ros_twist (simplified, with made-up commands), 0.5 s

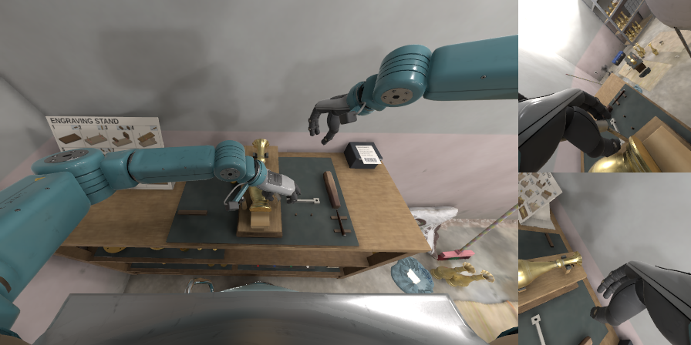R 494 -173 322, 1 0 -100, 91 41 1, 27, tips 15 26 125, 24 68 126, 6 68 125. L 369 -65 185, 16 -12 -98, 5 99 -11, 38, tips 14 -18 124, 24 -71 125, 6 -71 125. Base. Head 0 52. Camera 111 0 643, 61 0 -79, 0 -100 0

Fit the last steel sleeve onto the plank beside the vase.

right_twist: {linear: {x: 0.000, y: 0.000, z: 0.000}, angular: {x: 0.00, y: 0.00, z: 0.00}}
right_gripper: {position: 0.027}
right_thumb: {thumb_x: 0.000, thumb_y: 0.000, thumb_z: 0.000}
right_index: {index_x: 0.000, index_y: 0.000, index_z: 0.000}
right_middle: {middle_x: 0.000, middle_y: 0.000, middle_z: 0.000}
left_twist: {linear: {x: -0.002, y: 0.013, z: 0.038}, angular: {x: -0.03, y: 0.02, z: -0.01}}
left_gripper: {position: 0.036}
left_thumb: {thumb_x: 0.000, thumb_y: 0.000, thumb_z: 0.000}
left_index: {index_x: 0.000, index_y: 0.000, index_z: 0.000}
left_middle: {middle_x: 0.000, middle_y: 0.000, middle_z: 0.000}
cmd_vel: {linear: {x: 0.000, y: 0.000}, angular: {z: 0.000}}
head: {pan: 0.00, tilt: 0.00}
